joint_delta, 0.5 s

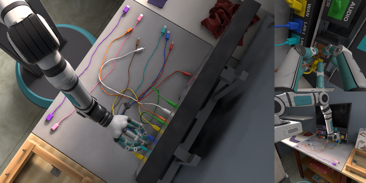R joints 23 76 92 -25 -60 41, 735 -186 137, 94 -1 -33, 26 -59 76, 37, tips 0 -22 147, 20 -7 147, 21 29 149, -13 18 147, -22 -7 147. Torso joints 875. Base. Camera 748 -245 1274, -11 19 -98, 85 53 1

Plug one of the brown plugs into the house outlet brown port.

R502507499499483497471t500511497i487504496m487483494r508489496l514505496 B500500500
